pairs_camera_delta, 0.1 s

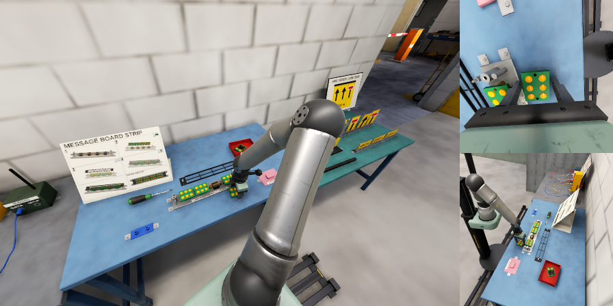R 40 191 839, -4 65 76, 27 74 -62, 65. Base. Camera 713, 0 -75 -66

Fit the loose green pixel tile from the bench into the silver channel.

position x=+0 y=+1 z=+1 grip=-40 | base forward=+0 left=+0 turn_left=+0.0
